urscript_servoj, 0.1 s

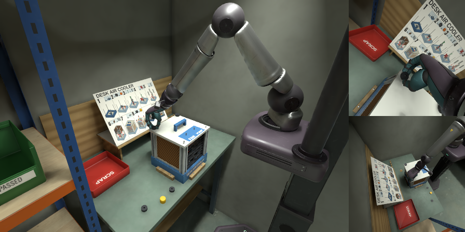R joints -36 44 -22 104 -74 -7 90, 578 177 251, -1 0 -100, 98 17 -1, 17, tips 10 29 124, 24 61 125, 7 61 124, -9 40 59, -21 40 53. Torso joints 921. Base. Camera -18 760 735, 55 -70 -46, -78 -62 1
servoj([-0.6233, 0.7671, -0.3763, 1.8074, -1.2848, -0.1137, 1.5757])
rq_move(210)
set_thumb([0.010, 0.029, 0.124])
set_index([0.024, 0.061, 0.125])
set_middle([0.007, 0.061, 0.124])
set_ring([-0.009, 0.040, 0.059])
set_little([-0.021, 0.040, 0.053])
set_torso([0.921])
set_base([0.000, 0.000, 0.0000])

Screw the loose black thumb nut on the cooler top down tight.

servoj([-0.6434, 0.7787, -0.2346, 1.7291, -1.0061, 0.3848, 1.7852])
rq_move(249)
set_thumb([0.021, 0.061, 0.111])
set_index([0.021, 0.045, 0.119])
set_middle([0.006, 0.050, 0.119])
set_ring([-0.010, 0.041, 0.057])
set_little([-0.021, 0.041, 0.052])
